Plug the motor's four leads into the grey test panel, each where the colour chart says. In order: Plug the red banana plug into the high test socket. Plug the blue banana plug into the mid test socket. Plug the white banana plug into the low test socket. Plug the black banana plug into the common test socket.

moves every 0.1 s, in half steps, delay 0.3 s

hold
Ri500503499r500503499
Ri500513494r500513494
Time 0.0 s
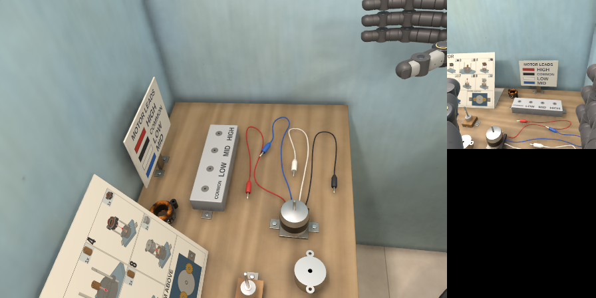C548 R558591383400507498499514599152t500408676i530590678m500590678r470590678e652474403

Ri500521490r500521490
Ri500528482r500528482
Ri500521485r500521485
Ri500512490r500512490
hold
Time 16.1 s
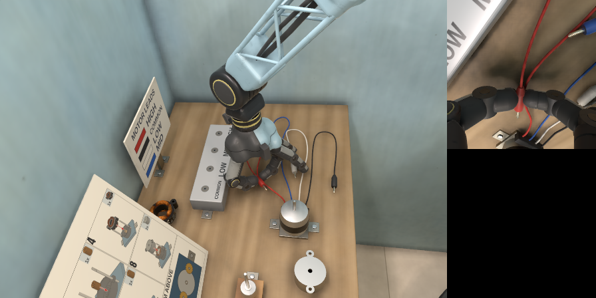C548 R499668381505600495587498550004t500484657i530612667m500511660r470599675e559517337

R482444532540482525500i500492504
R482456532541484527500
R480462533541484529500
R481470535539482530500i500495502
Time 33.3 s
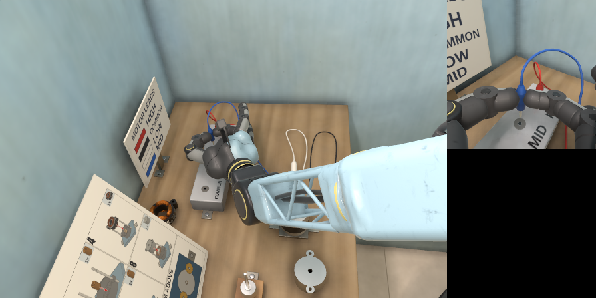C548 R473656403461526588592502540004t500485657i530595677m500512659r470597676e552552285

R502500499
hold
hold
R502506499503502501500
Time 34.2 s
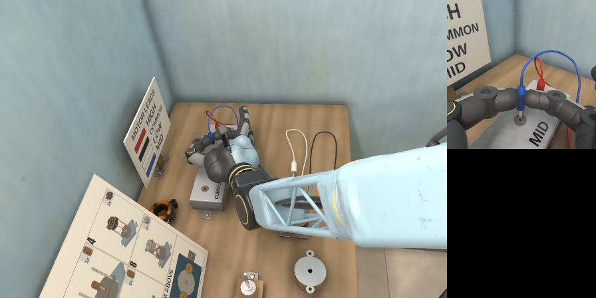C548 R473659403461524589592502540004t500485657i530595677m500512659r470597676e552555285

R500508500
R502508499
R501506502
hold
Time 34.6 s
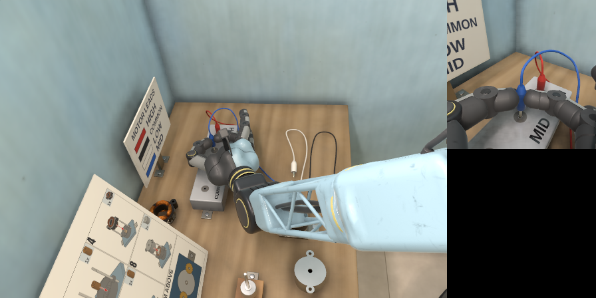C548 R473661404460524589592503540004t500485657i530595677m500512659r470597676e552557286

hold
hold
hold
R503502493
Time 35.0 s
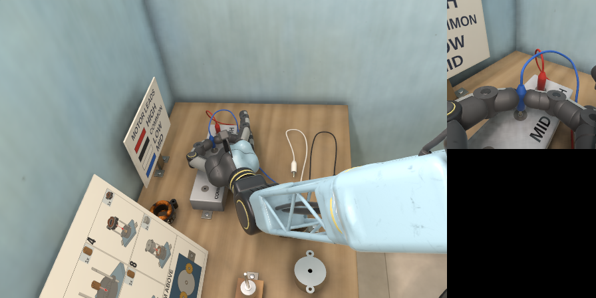C548 R473662404460524589592503540004t500485657i530595677m500512659r470597676e552557286

R506504490499500498500
R506508490496500498500
R503512493495500499500
R501510495493500497500t500519488m500470478
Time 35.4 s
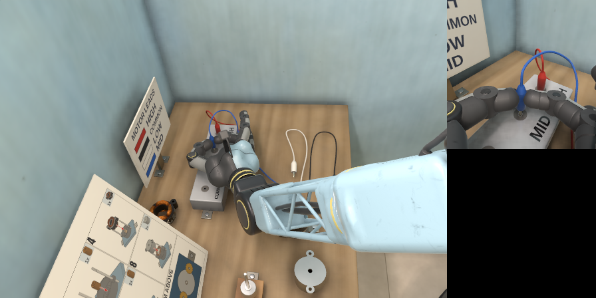C548 R473662403460524589592503540004t500485657i530595677m500512660r470597676e552557285

R503510493493500497500
R503514493
R503516493
R503518493
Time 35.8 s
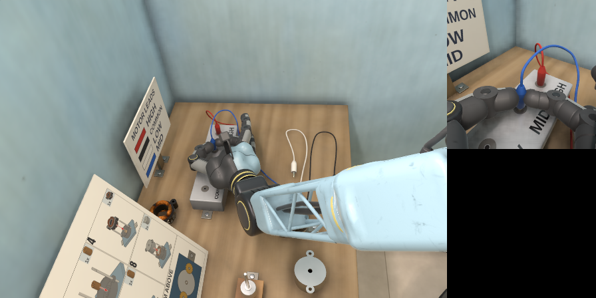C548 R474663402461528588592503540004t500485658i530595677m500512661r470597676e552555286

R503518493
hold
hold
hold
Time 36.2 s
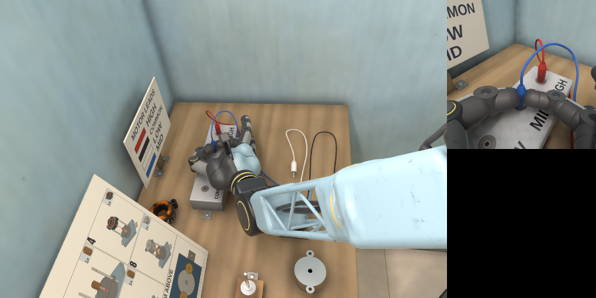C548 R474664402461528588592503540004t500485658i530595677m500512661r470597676e552556287

R503512493
R502506496e502500492
R501498497
R502494499
R502492499
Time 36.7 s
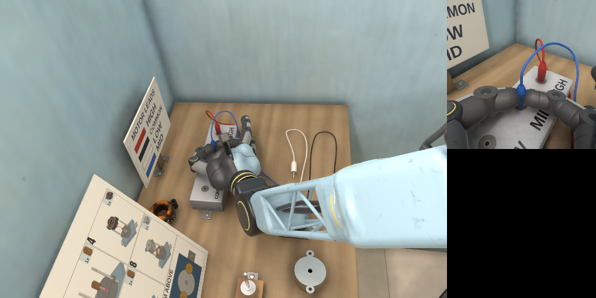C548 R474664402461528588592503540004t500485658i530595677m500512661r470597676e552556286

hold
hold
R502498499
hold
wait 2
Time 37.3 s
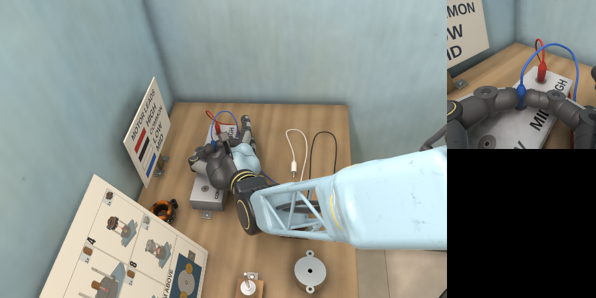C548 R474664402461528588592503540004t500485658i530595677m500512661r470597676e552556286

R500500500500500500500
hold
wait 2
Rt500514491m500477485
Rt500504498m500493497
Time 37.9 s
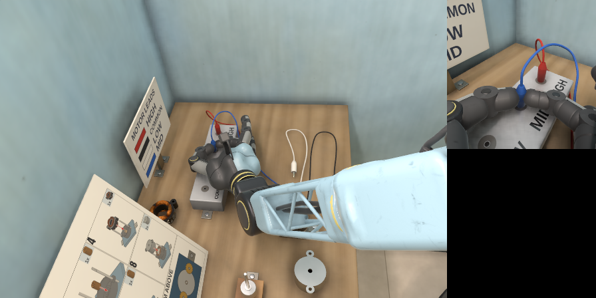C548 R474664402461528588592503540005t500485658i530595677m500513661r470597676e552556286

Rt500499500m500500501
Rm500501500
Rt500499500
Rt500499499m500501499
Rt500496499m500503499
Rt500492500i500511494m500508499r500510494
Rt500491500i500517491m500509499r500516490
Rt500495500i500517490m500505499r500520487
Rt500499500i500516490r500516489
Ri500510492m500499500r500512491
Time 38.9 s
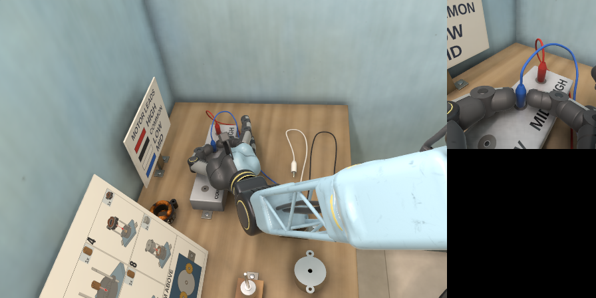C548 R474664402461529588592503540016t500479658i530599675m500518661r470601674e552556286

R503496498i500512491r500508493
R507484489t500501500i500508493r500506495
R514470477497500499500
R528460469489500497500
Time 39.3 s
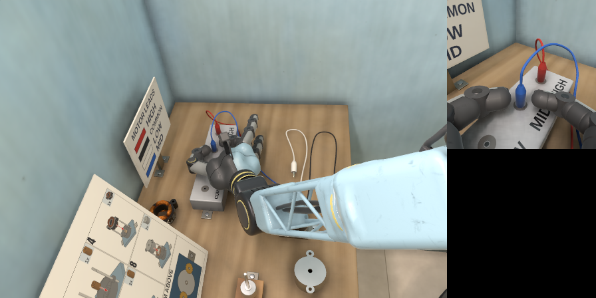C548 R474664402461529588592503540022t500476658i530619662m500521660r470621660e552556286

R541460467479500496500e517414466
R546464475467502499500i500501499e520402479
R547470481457506502500e520386509
R547478488453508503500e517382541
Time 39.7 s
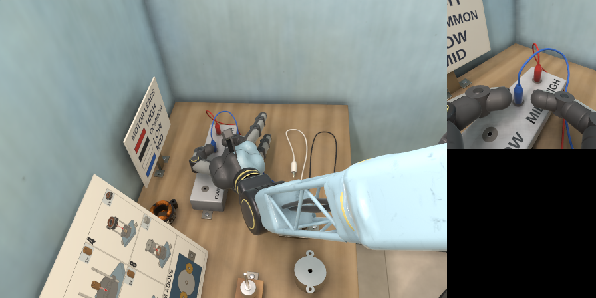C548 R478658397461534586591504540021t500477658i530624657m500521660r470625657e554543280

R544484495454508504500
R540488497455508503500
R538490498457508502500e523400601
R539492500459506501500e528410609
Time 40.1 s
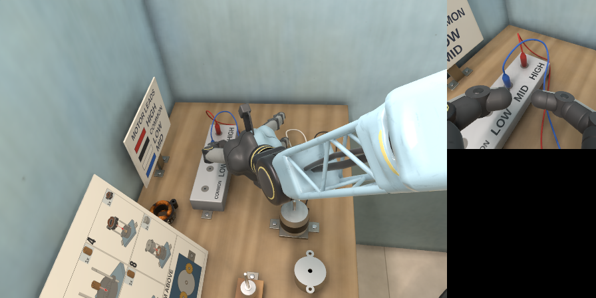C548 R488653392463557573593517534021t500477658i530625657m500521660r470625657e558519287

R539496500460504499500e532420616
R539498503459504497500e536430616
R540498504457506495500
R544500507453506488500
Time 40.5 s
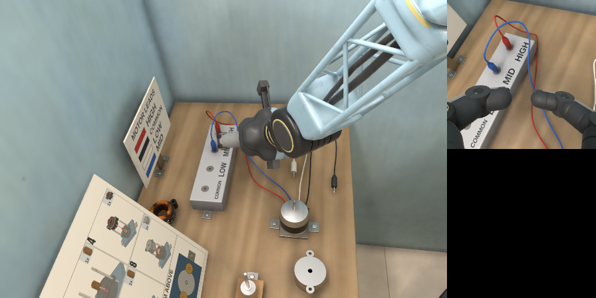C548 R497651391465576555594528522021t500477658i530625657m500521660r470625657e564499309

R546506507449508481500
R546512507449510477500e513498573
R545516508452512475500e503516568
R545524513454516474500
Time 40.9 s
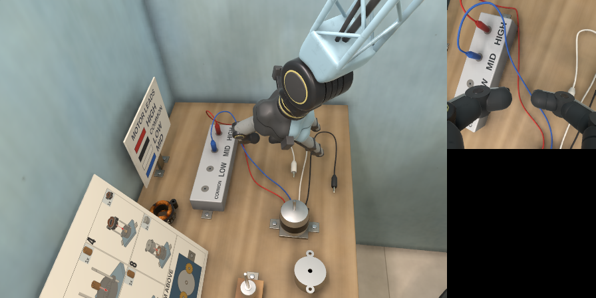C548 R508652391474593526597525505021t500477658i530625657m500521660r470625657e571490329

R542534512456518473500
R536544509469516479500
R528550509483514487500
R518546503493508492500
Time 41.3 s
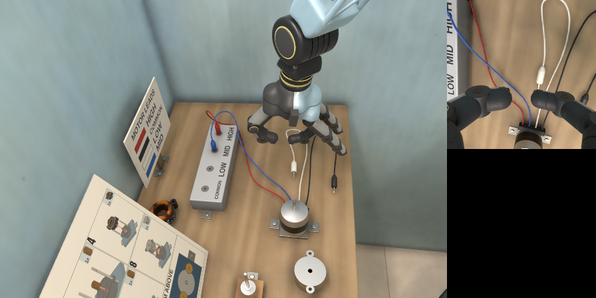C548 R517656391491600499599508490021t500477658i530625657m500521660r470625657e569496342

R507536503
R501522502
hold
R501500502
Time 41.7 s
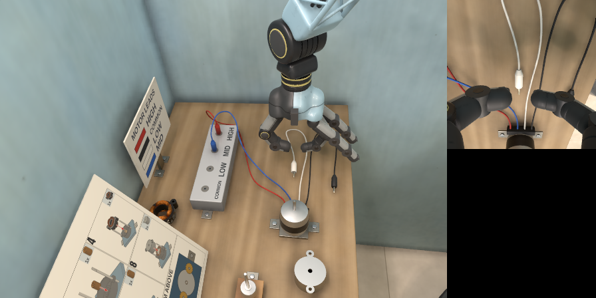C548 R522667392500599487598497482021t500477658i530625657m500521660r470625657e566505347

hold
R500502500t500499500m500502500
R496514493501496502500t500498500
R491528489501492502500m500502500
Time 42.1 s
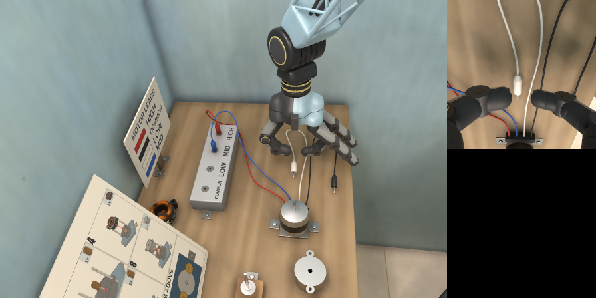C548 R522668393500599488598498482021t500477658i530625657m500521660r470625657e566506347

R492534491
R495534496t500499500
R502528499
R500522500
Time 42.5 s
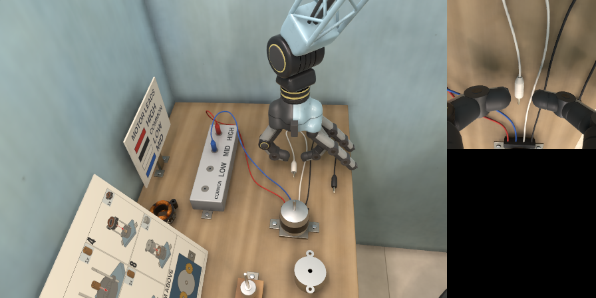C548 R521673391500599488599498485025t500475658i530625657m500523660r470625657e564509347

R500514500
R500510500
R500508500
hold
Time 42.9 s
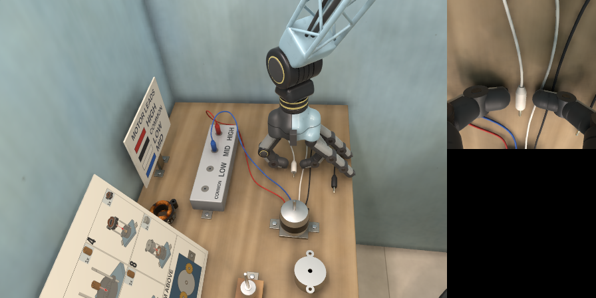C548 R521678391500599488599498485025t500475658i530625657m500523659r470625657e563513349

hold
R500504500t500503500m500498501
Rt500505500m500496501
hold
Rt500504501m500501501
hold
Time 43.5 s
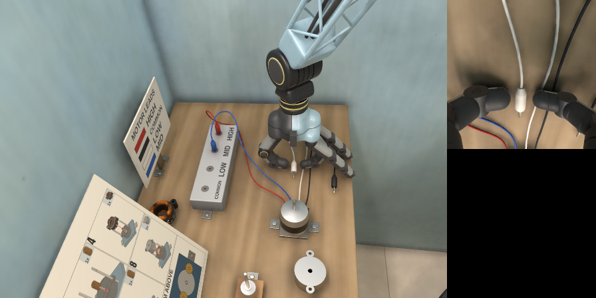C548 R521678391500599488599498485023t500477657i530625657m500523659r470625657e563513348

Rt500503501
R500504500t500503500
hold
Rt500503500m500501501
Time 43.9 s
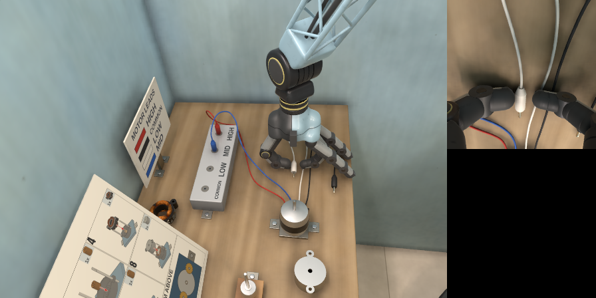C548 R521678391500599488599498485019t500481658i530625657m500523659r470625657e563513348

hold
Rt500502500
Rt500502500
Rt500502500
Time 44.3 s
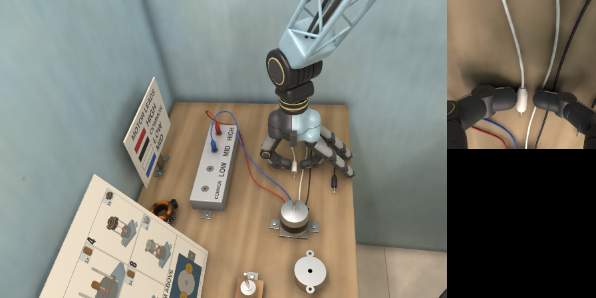C548 R521678391500599488599498485016t500484658i530625657m500523659r470625657e563513348

Rt500502500
Rt500502500
Rt500502500
Rt500502500
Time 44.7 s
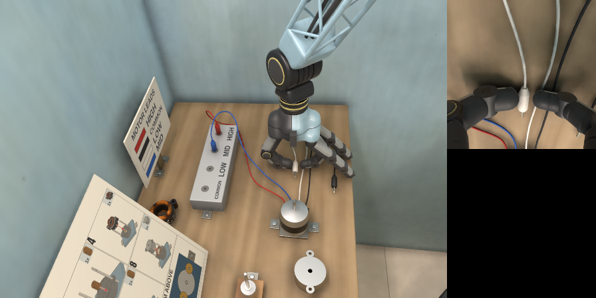C548 R521678391500599488599498485014t500486658i530625657m500523659r470625657e563513348

Rt500502500
Rt500502500
Rt500502500
Rt500502500
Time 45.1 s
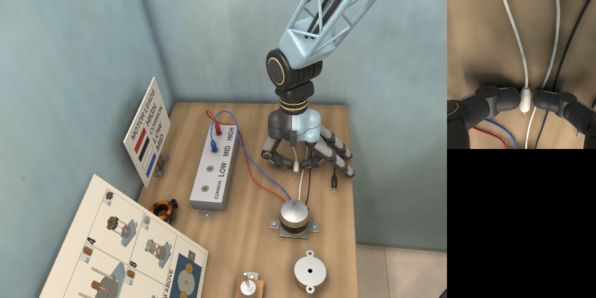C548 R521678391500599488599498485013t500487658i530625657m500523659r470625657e563513348

Rt500502500
Rt500502500
Rt500502500
Rt500502500
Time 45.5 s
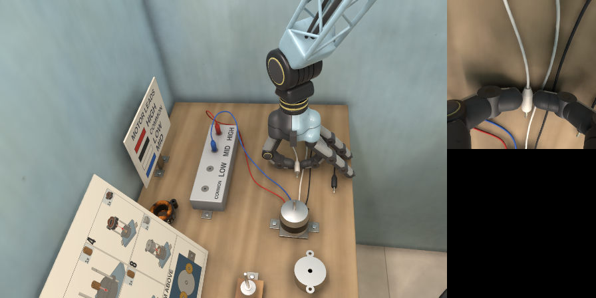C548 R521678391500599488599498485010t500490657i530625657m500523659r470625657e563513348

Rt500499500
Rt500504496i500497503m500489496r500496503
R500502500t500511491i500494505m500478489r500493506
R500500500t500516488i500493506m500471483r500493506
Rt500516489i500492506r500492506
Ri500492506m500474485r500492506
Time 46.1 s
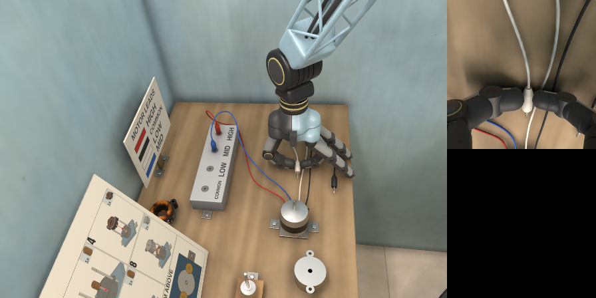C548 R521678391500599488599498485005t500491656i530622659m500520657r470620660e563513348

Ri500492506r500492506
Ri500492506r500492505
Rt500516489m500473484r500492505
Ri500492506r500492505
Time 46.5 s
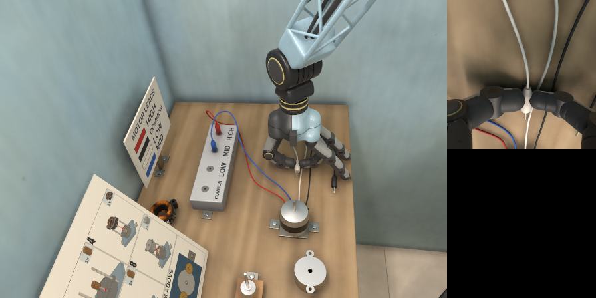C548 R521678391501599488599498485004t500492656i530619661m500519658r470612667e563513348

Rr500492505
hold
Ri500492506r500492505
hold
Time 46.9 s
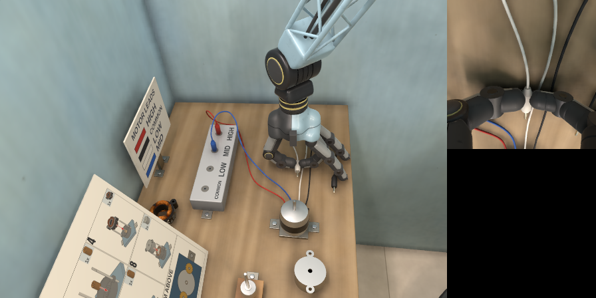C548 R521677391501599488599497485004t500492656i530617663m500519658r470608670e563513348

Rr500492505
hold
Ri500492505r500493504
R497502499
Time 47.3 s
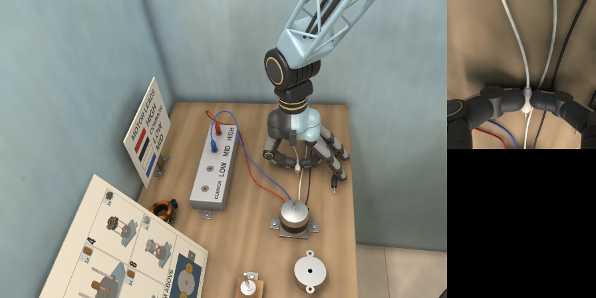C548 R521677391502599488599496485004t500492656i530616664m500519658r470607671e563514347

R497490499500500507500
R495474499501500509500i500492505
R490452499504498514500i500492505r500496502
R485436498509494518500i500492505r500497501
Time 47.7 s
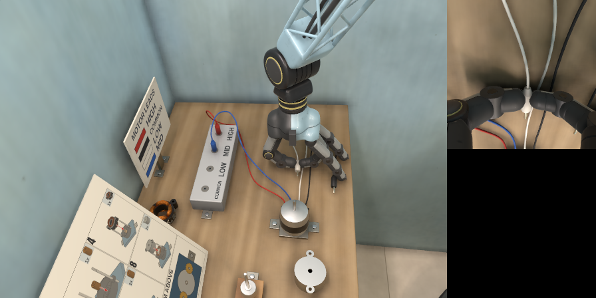C548 R521676391501599488599498485004t500492656i530611667m500519658r470602673e563513348

R475430496519484524500i500492505
R465436493527478530500i500492504r500497501
R460446491532474530500i500492504r500496501
R461454493534474526500
